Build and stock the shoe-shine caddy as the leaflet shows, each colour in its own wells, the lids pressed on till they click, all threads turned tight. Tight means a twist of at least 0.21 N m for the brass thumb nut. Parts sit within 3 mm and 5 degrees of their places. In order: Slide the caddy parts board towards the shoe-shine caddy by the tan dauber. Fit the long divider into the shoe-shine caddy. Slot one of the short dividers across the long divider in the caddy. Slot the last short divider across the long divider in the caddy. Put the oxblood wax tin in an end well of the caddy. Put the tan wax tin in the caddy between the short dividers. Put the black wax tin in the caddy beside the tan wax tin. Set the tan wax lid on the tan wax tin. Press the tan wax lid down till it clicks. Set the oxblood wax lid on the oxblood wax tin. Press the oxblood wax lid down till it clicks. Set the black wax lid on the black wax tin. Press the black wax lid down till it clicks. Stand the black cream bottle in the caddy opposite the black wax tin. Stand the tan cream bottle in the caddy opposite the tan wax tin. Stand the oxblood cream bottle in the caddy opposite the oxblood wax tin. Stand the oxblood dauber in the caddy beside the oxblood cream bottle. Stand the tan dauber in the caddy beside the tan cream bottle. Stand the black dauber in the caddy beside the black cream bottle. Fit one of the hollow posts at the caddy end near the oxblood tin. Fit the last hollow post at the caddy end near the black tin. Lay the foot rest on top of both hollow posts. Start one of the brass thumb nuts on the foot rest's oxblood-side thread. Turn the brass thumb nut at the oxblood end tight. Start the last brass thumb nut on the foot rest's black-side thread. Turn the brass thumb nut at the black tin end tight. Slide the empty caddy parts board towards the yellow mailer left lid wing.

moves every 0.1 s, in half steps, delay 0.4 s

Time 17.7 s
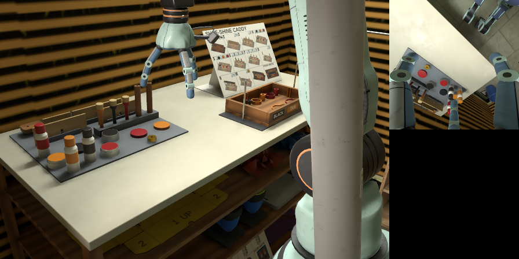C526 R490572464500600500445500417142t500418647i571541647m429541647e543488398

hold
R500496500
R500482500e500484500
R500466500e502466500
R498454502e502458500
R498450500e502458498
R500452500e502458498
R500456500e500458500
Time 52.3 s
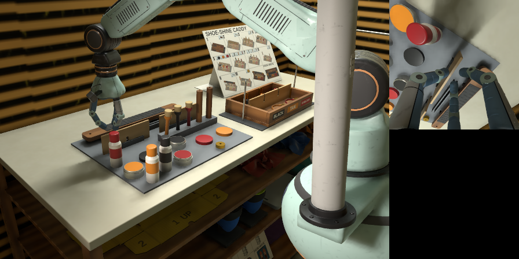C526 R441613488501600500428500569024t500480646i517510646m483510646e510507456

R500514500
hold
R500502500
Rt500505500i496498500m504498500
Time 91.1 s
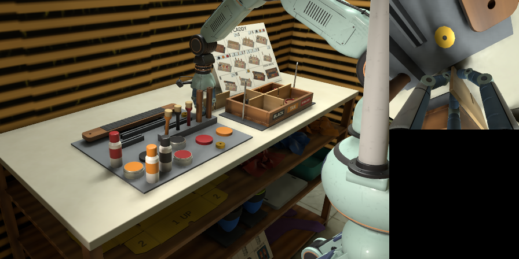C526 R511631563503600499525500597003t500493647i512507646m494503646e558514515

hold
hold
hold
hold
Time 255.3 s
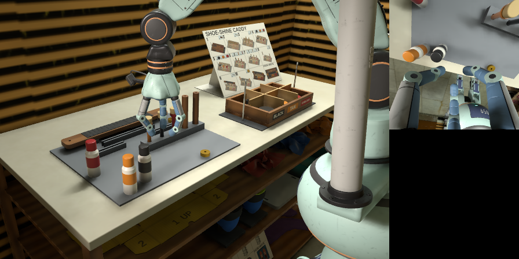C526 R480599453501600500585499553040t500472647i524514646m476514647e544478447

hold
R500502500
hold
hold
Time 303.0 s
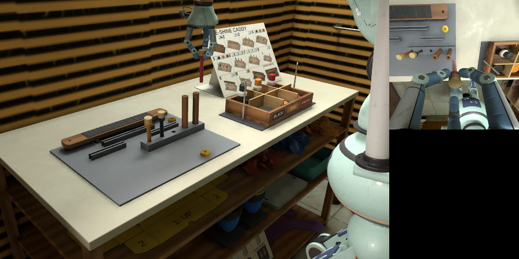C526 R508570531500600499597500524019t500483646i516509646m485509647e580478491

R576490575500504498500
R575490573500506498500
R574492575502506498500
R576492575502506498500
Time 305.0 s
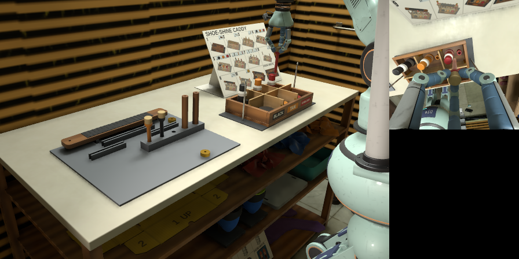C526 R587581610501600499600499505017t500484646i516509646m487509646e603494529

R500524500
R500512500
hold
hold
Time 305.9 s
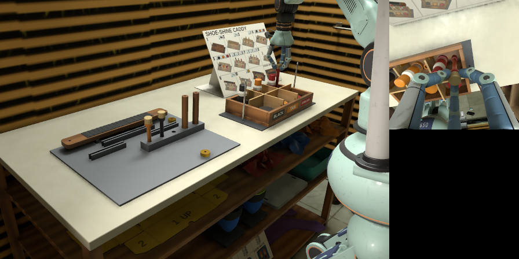C526 R591600613501600500600499502017t500484646i515509646m487508646e603501535

R500502498
R500502498
R500506500
R500508500
R500510500
R500510500t501507497i489492494m508495496
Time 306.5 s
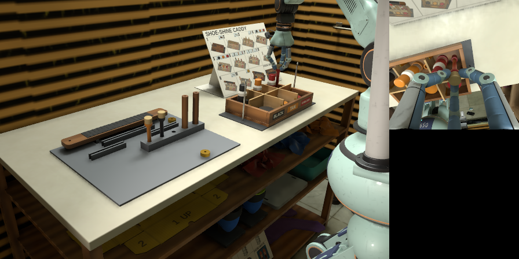C526 R591601613501600500600499502017t500484646i515509646m487508646e603501535

R500510500
R500512500
R500512500
R500512500
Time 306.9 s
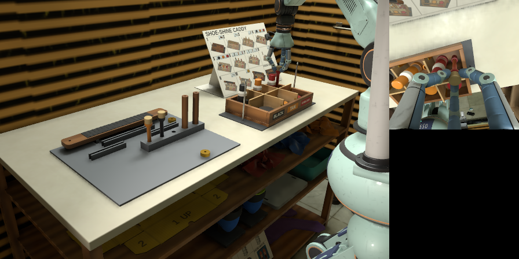C526 R591602613501600500600499502017t500484646i515509646m487508646e603501536

R500512500
R500510500
R500508500
R500506500
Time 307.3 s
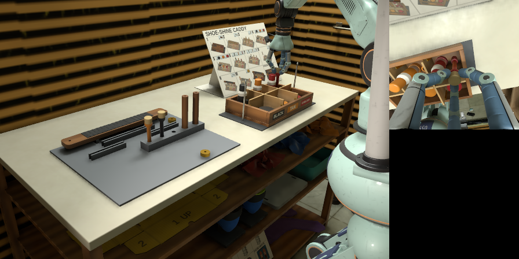C526 R591605613501600500600499502017t500484646i515509646m487508646e603502536

hold
Rt500504498i494496497m504497498
R500500500t500500499i499500500m501500500
Rt500498500i502501500m498501500
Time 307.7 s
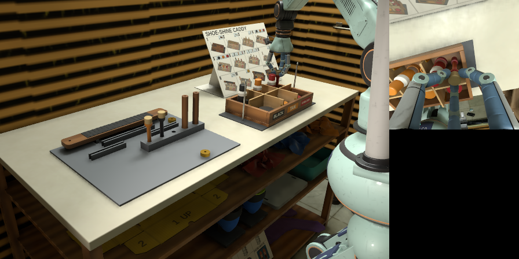C526 R591607613501600500600499502017t500484646i515509646m487508646e603503537

Rt500496500i504502500m496502500
Rt500496500m496502500
Rm496502500
Rt500498500m497502500
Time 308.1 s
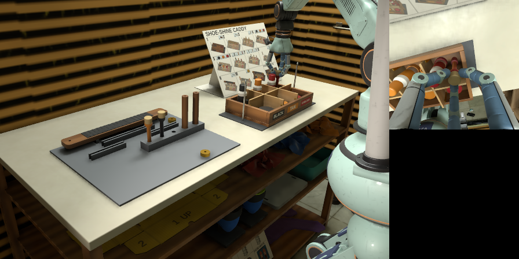C526 R591607613501600500600499502018t500483646i516509646m486508646e603504537

hold
Rt500499500
hold
hold
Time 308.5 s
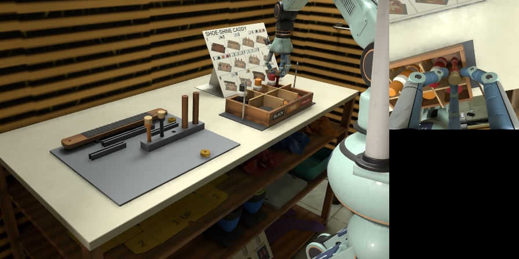C526 R591607613501600500600499502027t500479646i519511646m482510646e603504537

hold
hold
hold
hold
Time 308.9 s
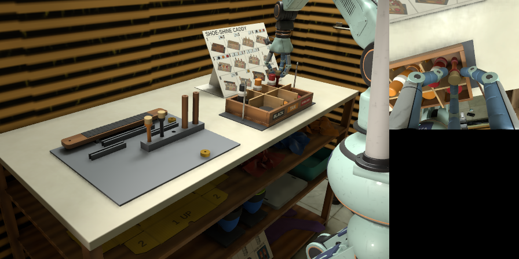C526 R591607613501600500600499502029t500477646i520511646m481511646e603504537

hold
hold
hold
hold
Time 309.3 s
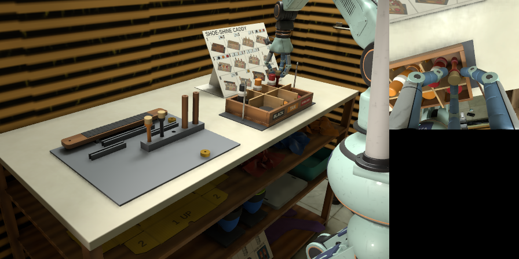C526 R591607613501600500600499502029t500477646i520511646m481512646e603504537

hold
hold
R500498500
R500484500
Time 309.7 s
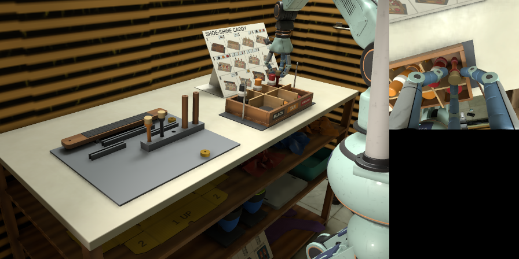C526 R591607613501600500600499502029t500477646i520511646m481512646e603504537

R498468498t500497500i502502500m497501500
R493460493
R483462482498496498500
R461472461498490498500
R441482441500484500500
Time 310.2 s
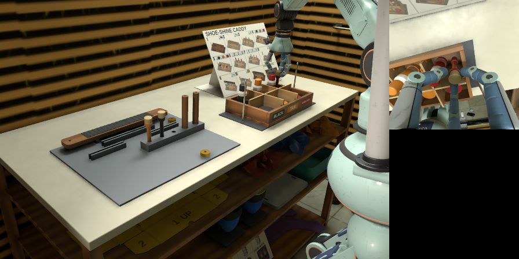C526 R591606613501600500600499502029t500477646i520511646m481512646e603503537

R429488430500482500500
R426492425500480500500
R425494427500480502500
R425492427498480502500
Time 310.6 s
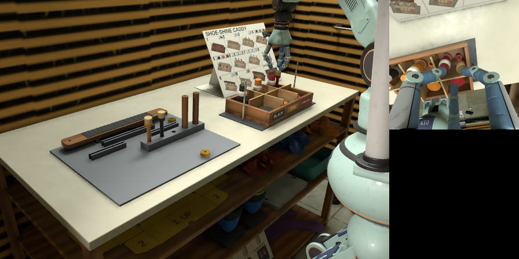C526 R587598609502600500600498506035t500475646i521513646m478512646e601497532

R424492425498480500500
R424492425500480500500
R426492425500480502500
R426492425498480502500
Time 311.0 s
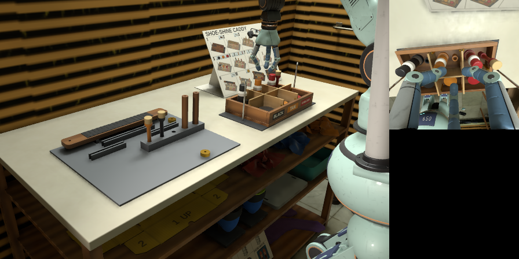C526 R571596593501600501598499520035t500474646i522513646m478513646e595489522

R425492427498480500500
R424492425498480500500
R424492425500480502500
R426492425500480502500
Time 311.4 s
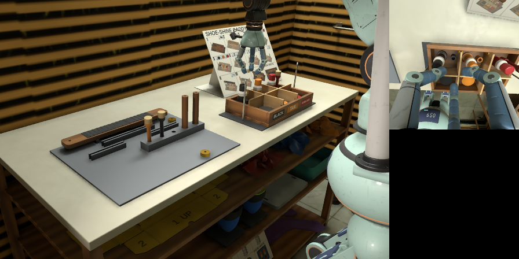C526 R554594577501600501594499535035t500474646i522513646m478513646e590484512

R427494428498482500500
R425492427498480500500
R424492425500480502500
R426492425500480502500
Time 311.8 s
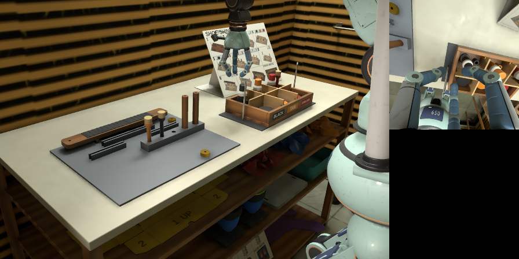C526 R539593562502600500588498548035t500474646i522513646m478513646e584482505

R426492425498480502500
R425494427498480500500
R425494427500480500500
R425492427500480502500
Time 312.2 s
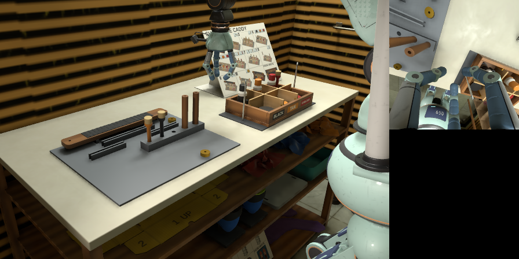C526 R521591544501600501579498562035t500474646i522513646m478513646e579482498

R424492425498480502500
R425492427498482502500
R426494425500480500500
R426496425500480500500
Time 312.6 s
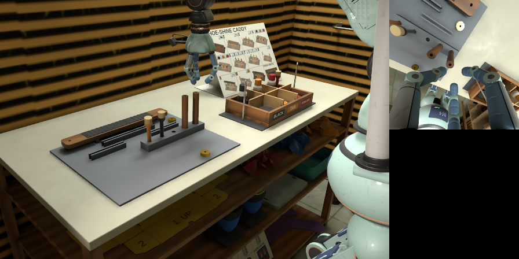C526 R504589528502600501568498573035t500474646i522513646m478513646e571484493

R427504430500482502500
R430514433498482502500
R444526446498484502500
R456538458500486502500
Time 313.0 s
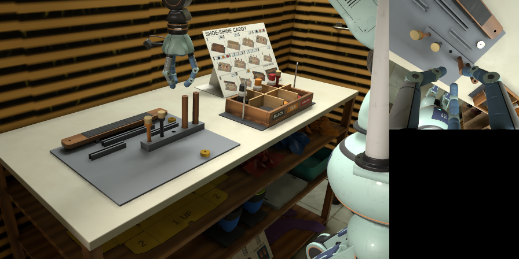C526 R487588511501600501556499583035t500474646i522513646m478513646e562489487

R473542474500488502500
R485542485500492500500
R495532495500496500500
R498524498
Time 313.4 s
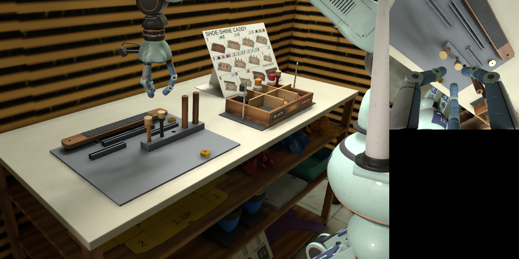C526 R473591497501600500545499589035t500474646i522513646m478513646e552498482

hold
R500504500
hold
hold
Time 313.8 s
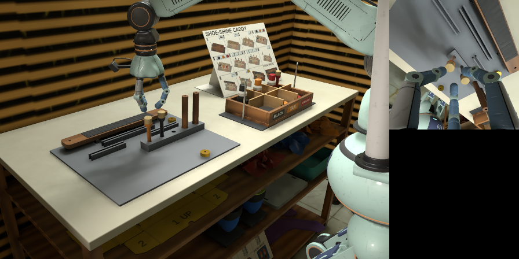C526 R468599493501600500539499592035t500474646i522513646m478513646e547504480

hold
R500512490508500502500
R500526480516500501500
R499536484516500501500
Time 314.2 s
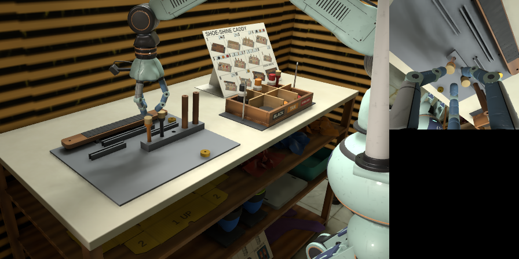C526 R468601493501600500539499592035t500474646i522513646m478513646e547504480

R499542496510500500500
R500536502
R500526502502500500500
R500514502
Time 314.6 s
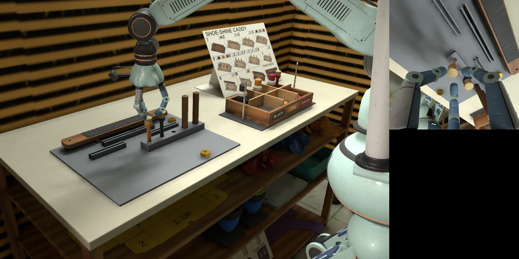C526 R468604490500600508539493592035t500474646i522513646m478513646e547504478

hold
hold
Rt500504500i497497500m504498500
hold
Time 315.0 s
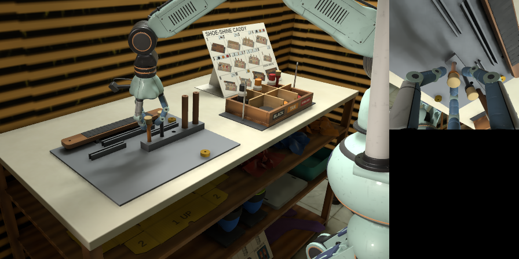C526 R468611491500599511539490592035t500474646i522513646m478513646e544507477

Rt500504500i497498500m504498500
Rt500504500i496498500m504498500
Rt500504500m504498500
Rt500504500i496498500m504498500
Rt500504500i496498500m504498500
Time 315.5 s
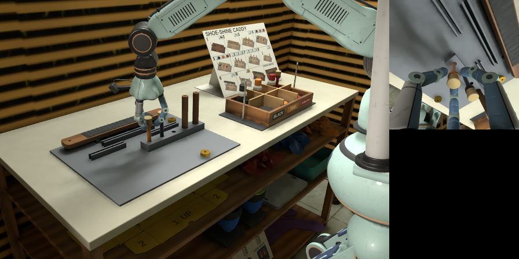C526 R468612491500599511539490592030t500477646i520511646m480511646e544507477

Rt500501500i498499499m502499499
Rt500504498i494497497m506496497
Rt500507496i490494494m510494494
Rt500508496m511494494
hold
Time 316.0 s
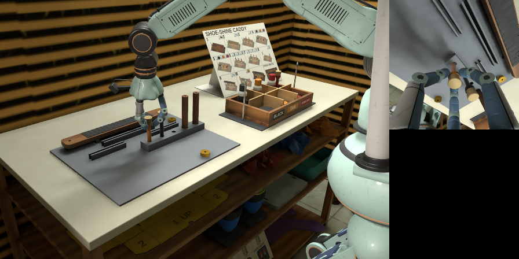C526 R468611491500599511539490592021t500482647i516510647m484509647e544507477

hold
R500482500
R502462500
R502444500
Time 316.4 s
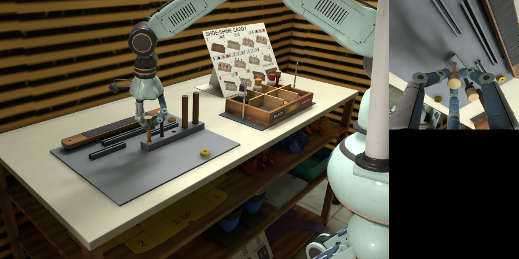C526 R468612491500599511539490592019t500482646i515509646m485509646e544507477

R502430502500498500500
R507420507500486500500
R514416513498472500500
R522416521498466500500
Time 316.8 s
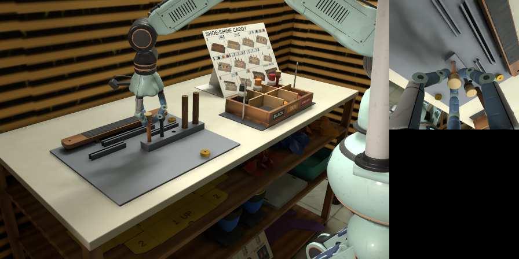C526 R468608491500599511539490592019t500482646i515509646m485509646e545505477

R529422528498464500500
R537432536498464498500
R546440544498464498500
R551450551498464500500
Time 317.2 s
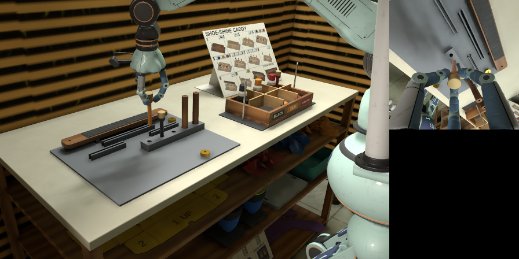C526 R470591492499599511528490595019t500482646i515509646m485509646e552497477

R557460559500464500500
R559470559500464498500
R561476562498464498500
R561484562498464498500
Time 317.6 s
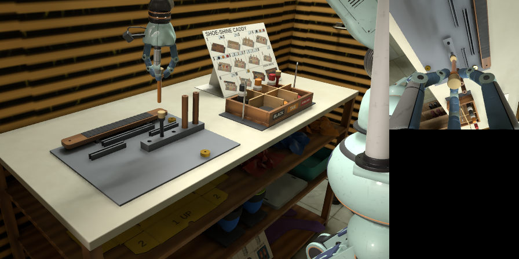C526 R478575500496600509501491600019t500482646i515509646m485509646e562487480

R562488564500464498500
R562494564500464498500
R563498562498464498500m509494495
R562502564499464496500
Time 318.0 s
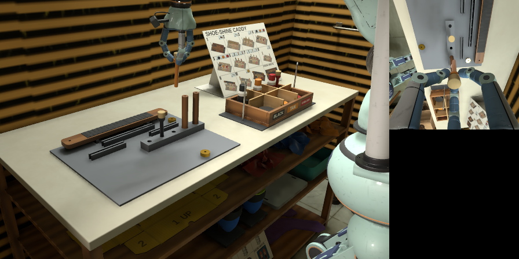C526 R491568513494600506474492596019t500482646i515509646m485509646e574479484

R562504564500464498500
R562506564500464498500
R562506564500462498500
R561508562500464498500
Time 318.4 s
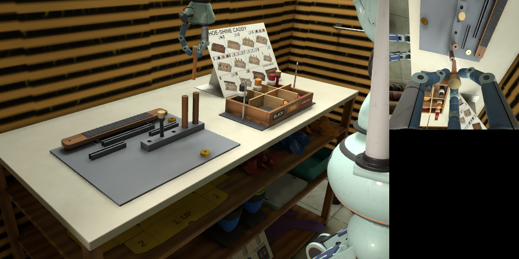C526 R503566525494600504452493587019t500482646i515509646m485509646e582476487

R562510564501464496500
R562510564501464496500
R562512564500462498500
R561510562502464498500
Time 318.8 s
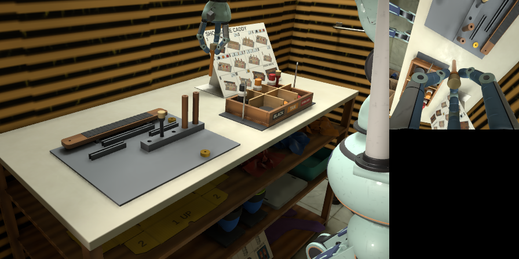C526 R518567541494600502427495568019t500482646i515509646m485509646e588474491

R563510562502464498500
R563510562501464496500
R562510564501464496500
R560510564502464498500
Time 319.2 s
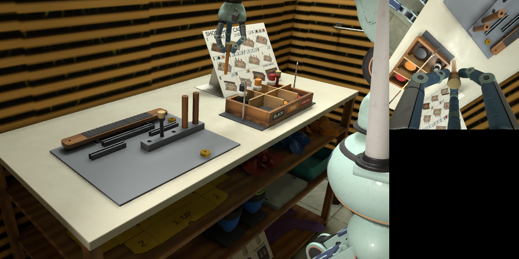C526 R531569553495600500413496549019t500482646i515509646m485509646e591475496

R561510562502464498500
R563510562503464496500
R563514562503464496500
R561520562502462498500
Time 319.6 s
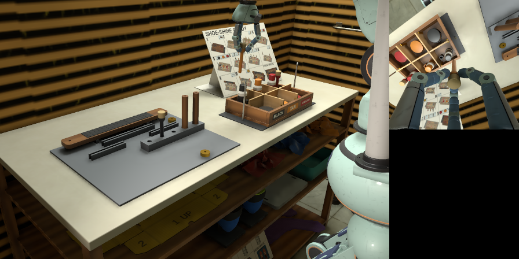C526 R546572569497600499402497519019t500482646i515509646m485509646e593477502

R559528559500462498500
R552544554500464498500
R544558546502466498500
R527564528502474498500
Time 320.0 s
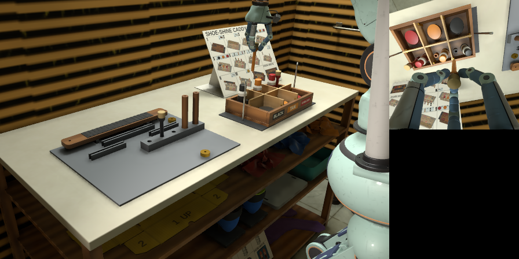C526 R558574581498600499400498495019t500482646i515509646m485509646e596480509

R514566513502484498500
R505560505502492498500
R502550500
R500536498
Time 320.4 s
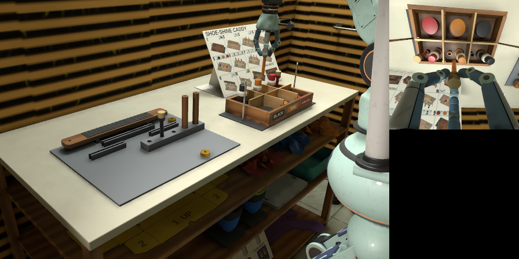C526 R571582593499600499405499468019t500482646i515509646m485509646e598486519

R500522500
R500510500
R500504500
hold
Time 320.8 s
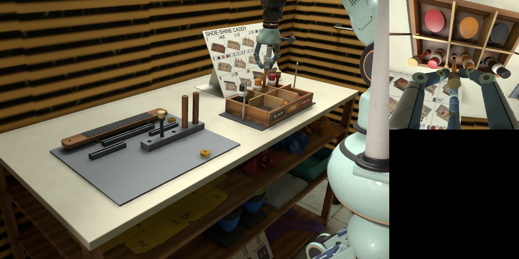C526 R574597596500600499410500457019t500482646i515509646m485509646e597491524

hold
hold
hold
R498502500
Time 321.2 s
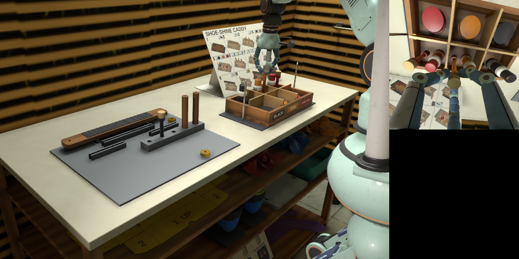C526 R574600596500600500410500457019t500482646i515509646m485509646e596492525

R498502500498500498500
R498502500t500508496i492494496
R500504502
R500508500
R500510500
R500508500
R500506500
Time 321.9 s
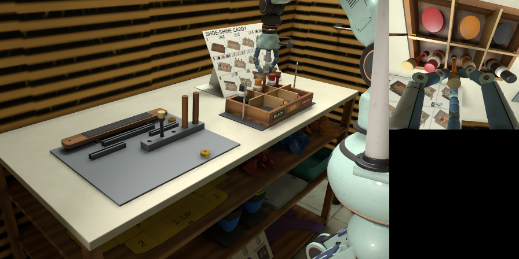C526 R574600596501600499409501457019t500482646i515509646m485509646e596492525

R500506500
R500508500
R500510500
R500512500
